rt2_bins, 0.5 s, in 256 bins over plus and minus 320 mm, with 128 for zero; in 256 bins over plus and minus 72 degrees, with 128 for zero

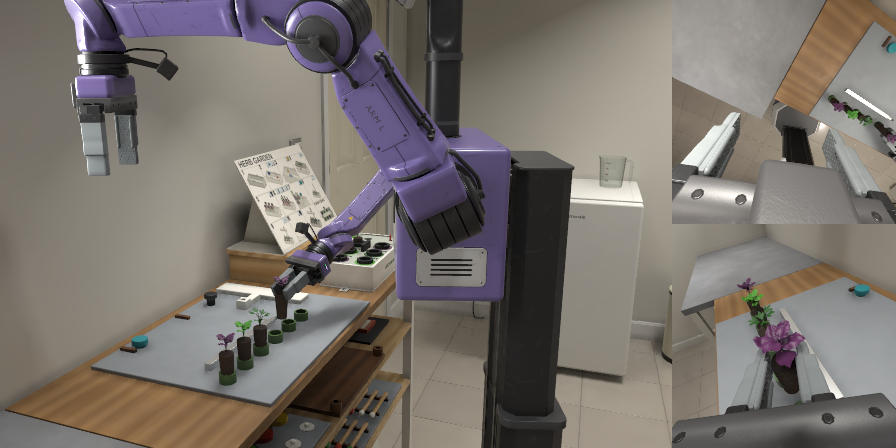R 380 -242 117, 53 75 -38, 81 -58 0, 28. L 545 220 484, 0 0 -100, 0 -100 0, 94. Base. Camera 153 1105 613, 7 -97 -24, -100 -7 -1

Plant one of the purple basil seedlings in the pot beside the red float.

0 109 77 134 128 128 107 192 128 128 128 128 128 128 0 128 128 128
